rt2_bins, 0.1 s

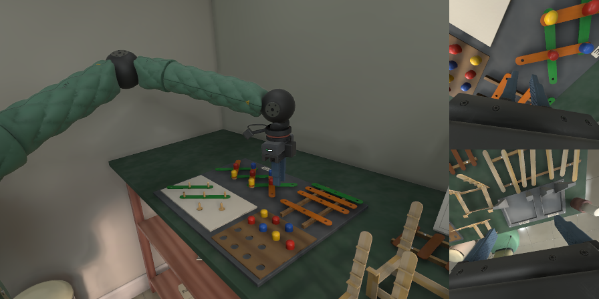R 679 -512 254, 0 0 -100, 0 -100 0, 110. L 798 76 68, 0 0 -100, 92 39 0, 23. Base. Camera 309 -445 422, 49 80 -34, 83 -55 -9

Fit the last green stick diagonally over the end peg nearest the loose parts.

0 128 128 128 128 128 128 0 142 116 127 128 129 119 201 128 128 128
